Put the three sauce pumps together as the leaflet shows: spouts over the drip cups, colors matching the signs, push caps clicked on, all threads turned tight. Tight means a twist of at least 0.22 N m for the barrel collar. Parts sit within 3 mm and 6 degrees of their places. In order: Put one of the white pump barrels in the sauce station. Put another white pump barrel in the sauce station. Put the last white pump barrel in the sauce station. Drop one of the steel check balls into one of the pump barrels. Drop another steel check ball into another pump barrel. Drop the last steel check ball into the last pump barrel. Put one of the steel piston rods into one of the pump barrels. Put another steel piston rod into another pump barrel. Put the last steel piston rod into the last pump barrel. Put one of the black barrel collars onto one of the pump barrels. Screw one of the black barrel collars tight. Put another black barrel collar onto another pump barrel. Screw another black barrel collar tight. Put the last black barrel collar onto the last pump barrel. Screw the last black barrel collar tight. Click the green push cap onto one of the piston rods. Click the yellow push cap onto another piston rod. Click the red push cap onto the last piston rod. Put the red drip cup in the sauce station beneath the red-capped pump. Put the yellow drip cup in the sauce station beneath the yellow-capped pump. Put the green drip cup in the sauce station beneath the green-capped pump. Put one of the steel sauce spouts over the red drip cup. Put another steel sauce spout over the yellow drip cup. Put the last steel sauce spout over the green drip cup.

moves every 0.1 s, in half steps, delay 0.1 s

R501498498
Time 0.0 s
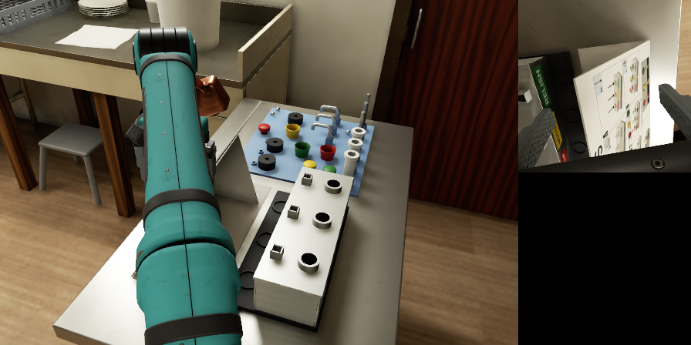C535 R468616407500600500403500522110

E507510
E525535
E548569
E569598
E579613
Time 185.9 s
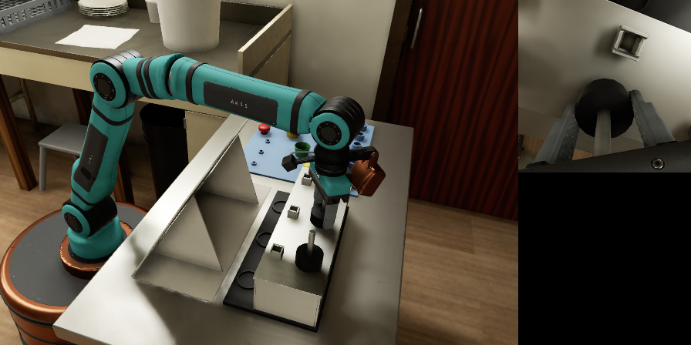C535 R540654427500600500507500600052

R498498502500636500500
R498498502500636500500
R497498503500636500500
R498498504500636500500
R497500503500636500500
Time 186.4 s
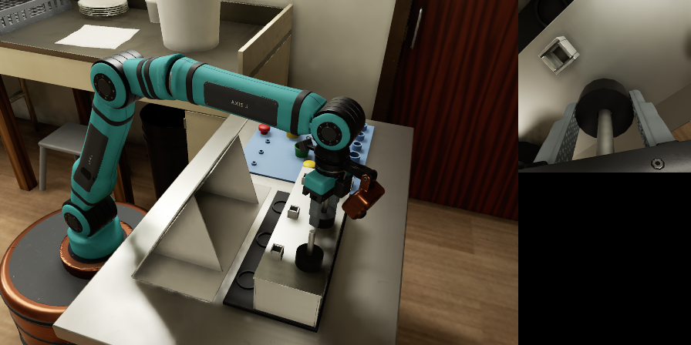C535 R540654427500600500588500547052

R498500503500636500500
R497500503500636500500
R498500502500636500500
R498498502500636500500
R498498502500634500500
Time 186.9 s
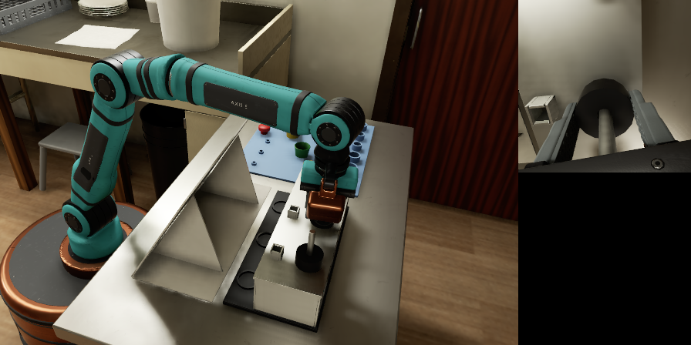C535 R540654427500600500592500460052

R499498503500620500500
R498498504500600500500
R497498503500574500500
R498498503500552500500
R498498503499534502500
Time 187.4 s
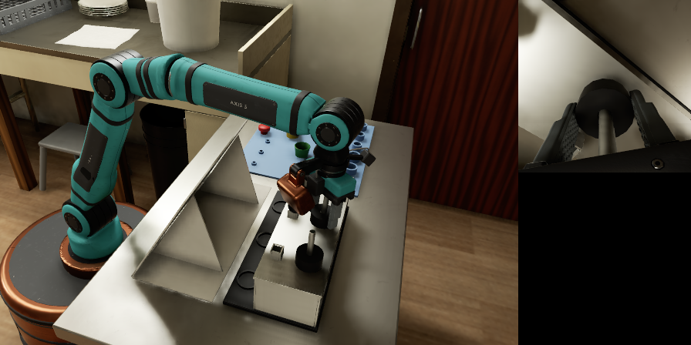C535 R540654427500600500546500411054

hold
hold
hold
hold
R496498503500506500515
hold
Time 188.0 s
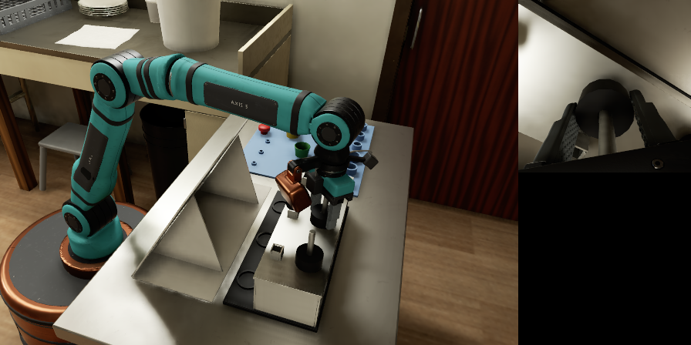C535 R540654427500600500542500409055

hold
hold
R499490502
R499480502
R499466502
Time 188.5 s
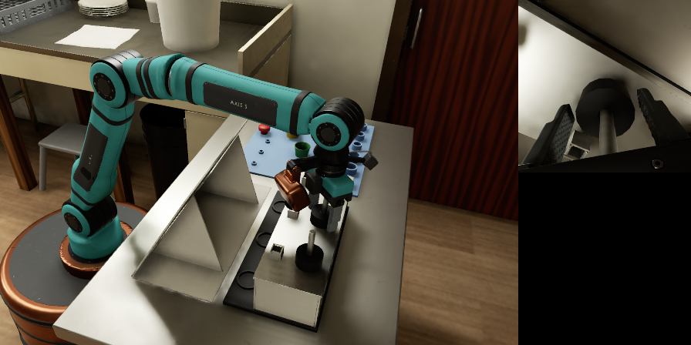C535 R540653427500600500540500408068

R499456502
R503446512500492500500
R511434531500480500500
R511434558501462498500
R504444587500446500500
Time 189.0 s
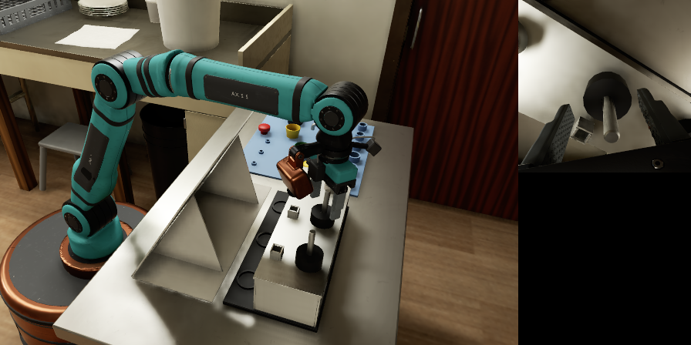C535 R541643430500600500546500411068

R485462608500434500500
R464478621500428500500
R451488626500426500500
R449496626500426500500
R459504627500426500500
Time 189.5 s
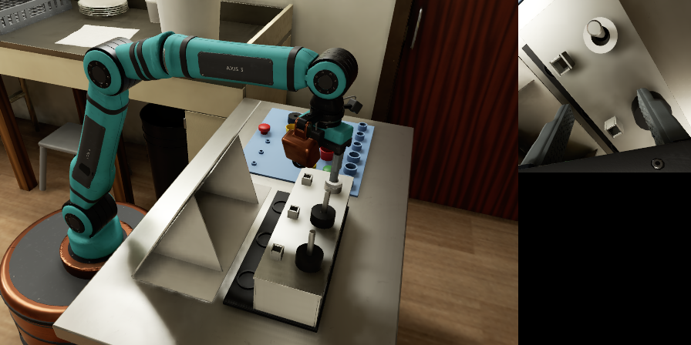C535 R536637453500600500583500444068

R473512626500426500500
R487516625500426500500
R497520623500426500500
R503520622502426500500
R506522622502426500500
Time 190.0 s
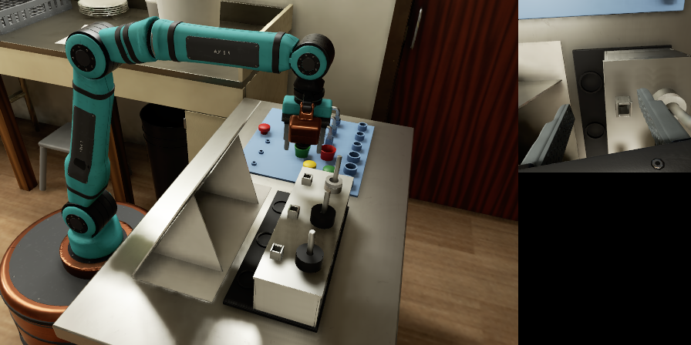C535 R532641479500600499600500496068

R507522620502426500500
R507522622502426500500
R506522621502426500500
R508522620501426498500
R508524620501426498500
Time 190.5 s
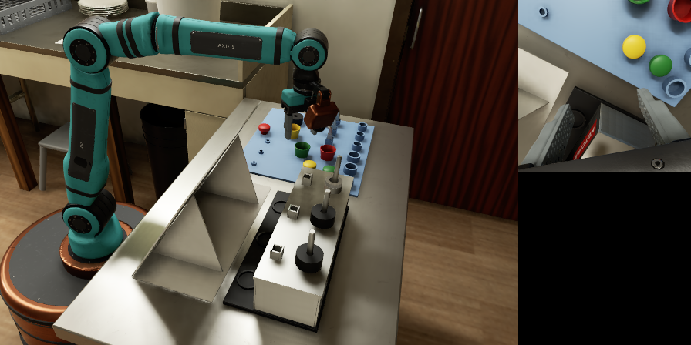C535 R534646505499600499587501549068

R508522619501426498500
R507522619503426500500
R507522617503426500500
R507524617503426500500
R506524619502426499500
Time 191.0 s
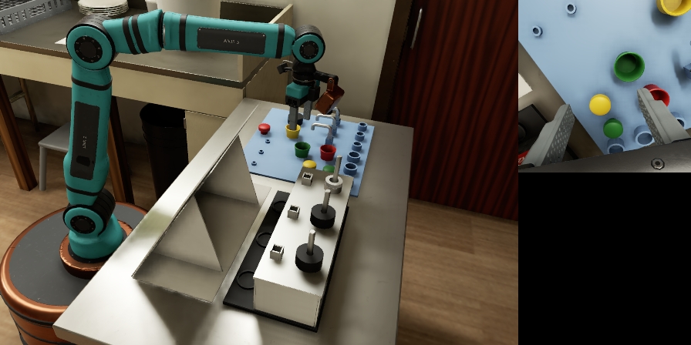C535 R536651531500600499548500588068

R506522619502426499500
R507522616502426499500
R506522616502426500500
R506524616502426500500
R505524616500426500500
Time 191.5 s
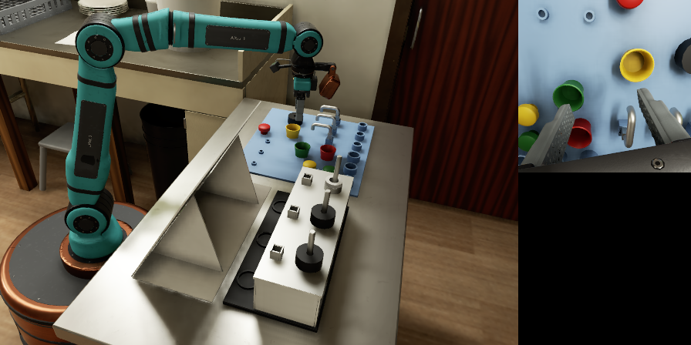C535 R538657558500600500489500599068

R506528615500426500500
R508536614502428500500
R506546612502430501500
R504552595502440501500
R502552567502458501500
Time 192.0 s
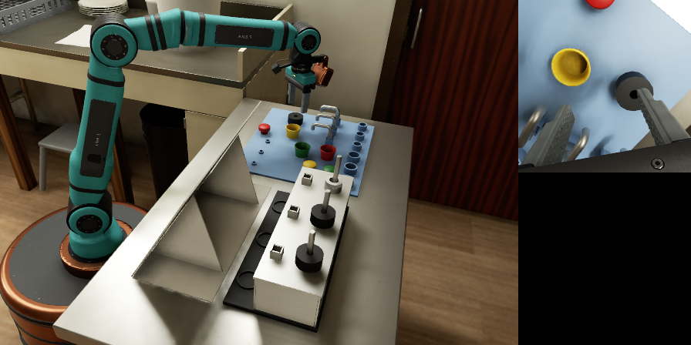C535 R540666582500600499441500581068

R501538536503476500500
R498522514
hold
hold
hold
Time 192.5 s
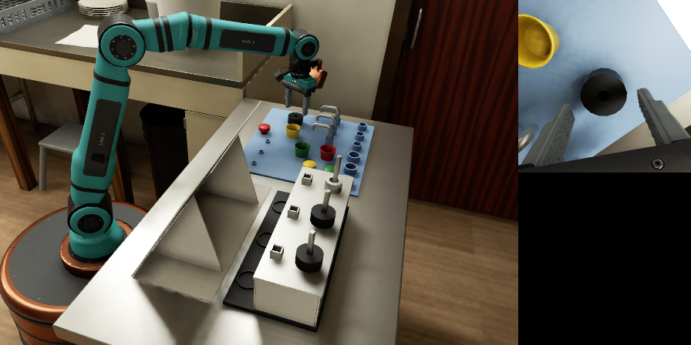C535 R540672587500600500433500574068

hold
hold
hold
R498496496
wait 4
R496516499
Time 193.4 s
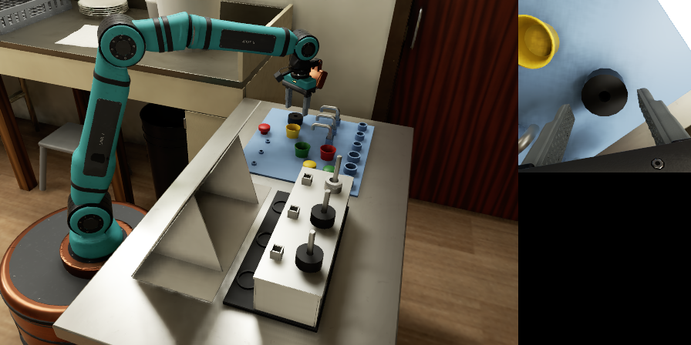C535 R540672587500600500433500574068

R496536499
R496548499
R497546497
R497530497
hold
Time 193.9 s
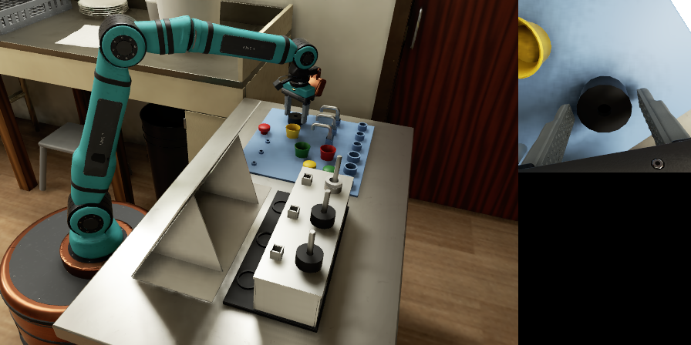C535 R540680587500600500433500574068

hold
R497498500499500499460
R497498500499500499460
R497498500500500500460
R499498499500500500490
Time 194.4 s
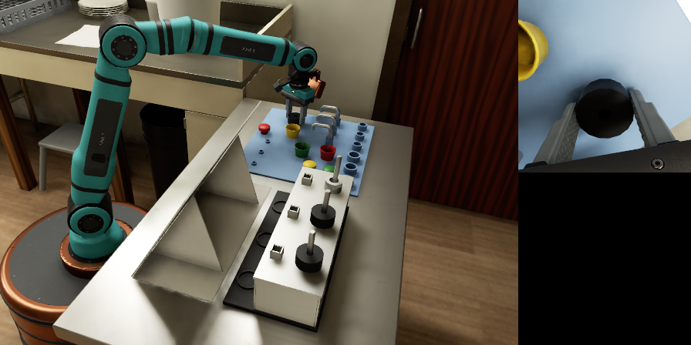C535 R540681587500600500433500574053

R499494499500500500490
R497482497500500500490
R497462492500498500500
R497436470500492500500
R498416446500484500500
R500410418500474500500
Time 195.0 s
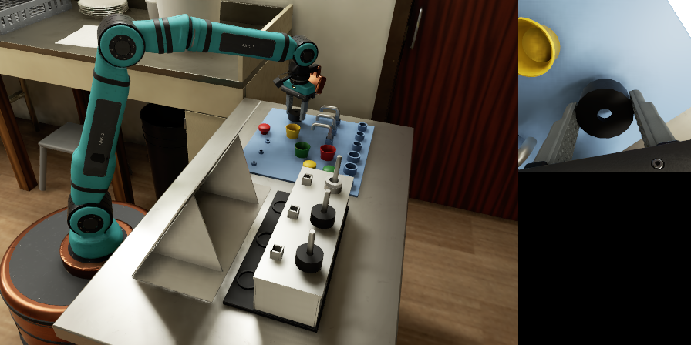C535 R540670581500600500429500570053

R501414400500468500500
R505422386500466500500
R506430380500464500500
R510436377500462500500
R509438375500460500500
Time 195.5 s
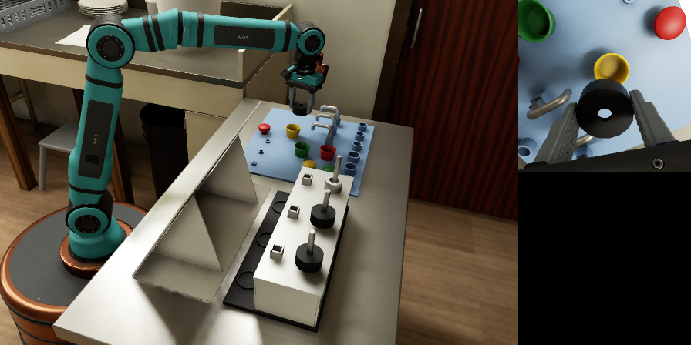C535 R541656560500600501414500551053

R511440374498460501500
R511440375498460501500
R512442374497462499500
R510442374499462498500
R511442373500460500500
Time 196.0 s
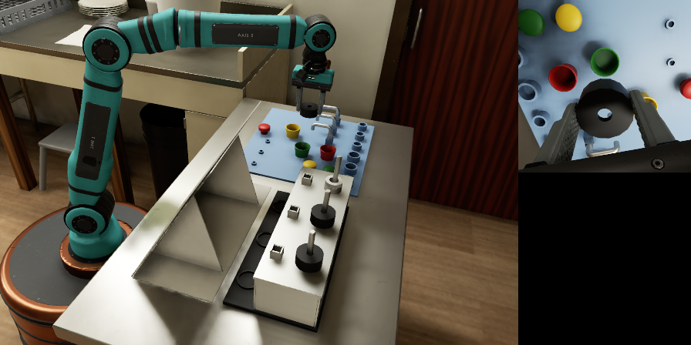C535 R544644533500600500403500524053

R511442373498460500500
R511444374498460500500
R510444374498462500500
R510444373500460500500
R511444372500460500500
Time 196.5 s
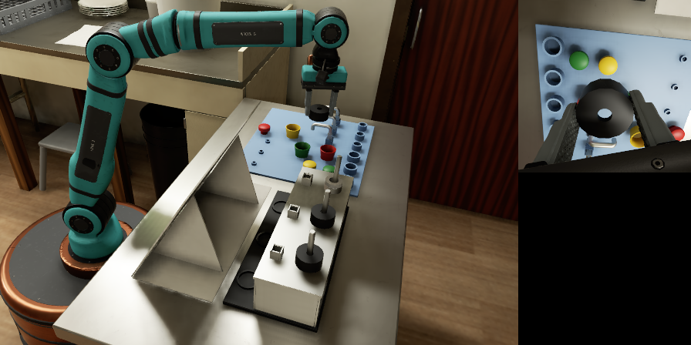C535 R547632506500600501400500495053

R513446372498460500500
R513444373498462500500
R512448372498460500500
R512452371498460500500
R511462372498460499500
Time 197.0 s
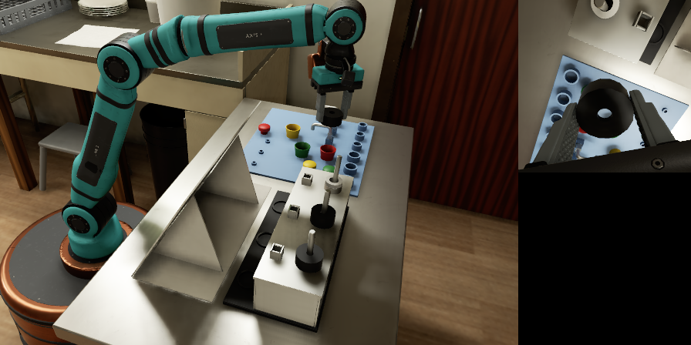C535 R550621476500600500407500463053

R511474378498462499500
R509494404499470502500
R505510433499480502500
R503512467
R498506487498496499500
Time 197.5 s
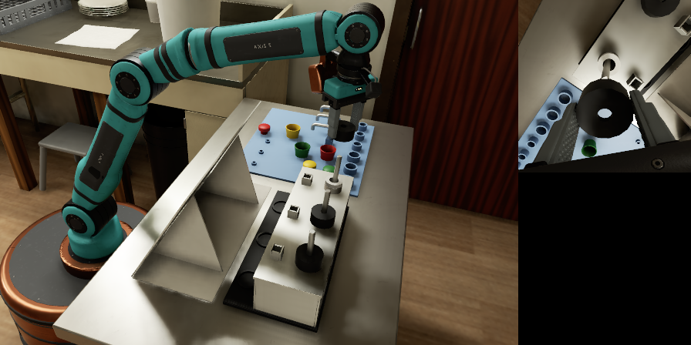C535 R552620460499600500415500447053

hold
hold
hold
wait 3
R500498504
hold
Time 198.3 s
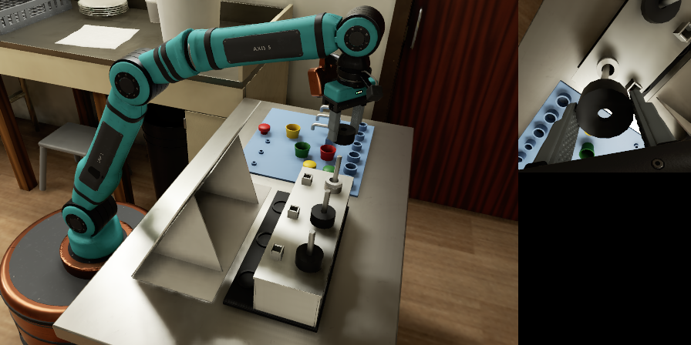C535 R552621460500600500415500447053

hold
hold
hold
R497518501
R497538501
R497552501
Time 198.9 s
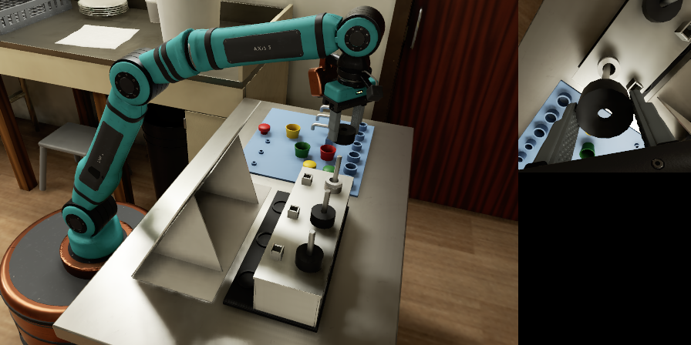C535 R552623460500600500415500447053

R497550501
R497544501
R497540501
R499538502
R499538502
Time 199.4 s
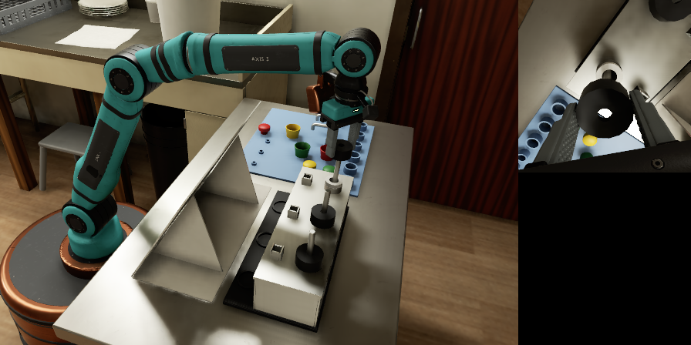C535 R552633460500600500415500447053

R498538499
R495540497
R491546492
R489552488
R490552489
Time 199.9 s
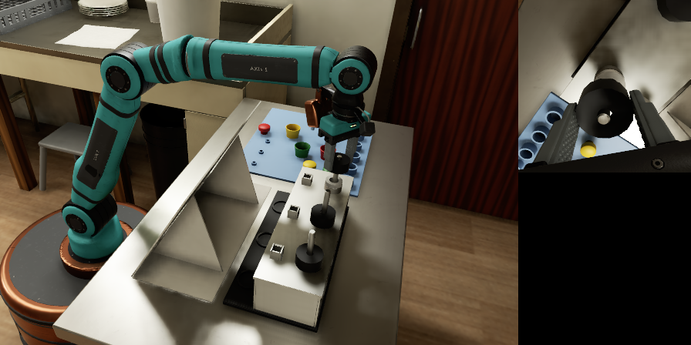C535 R552644459500600500415500447053

R494546494
R497534498
R497524501
hold
hold
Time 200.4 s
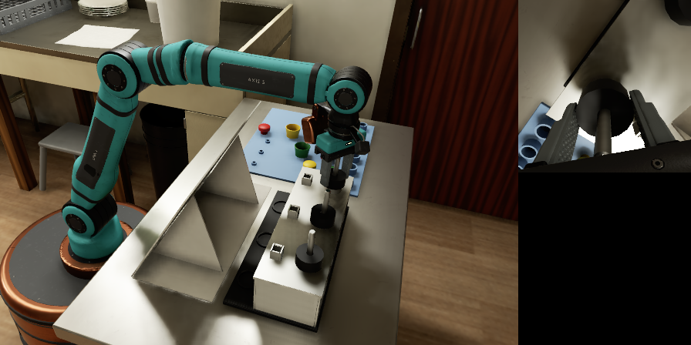C535 R551652458500600500415500447053

hold
R497500501500526500500
R497498501500558500500
R497498501500594500500
R497498501500618500500
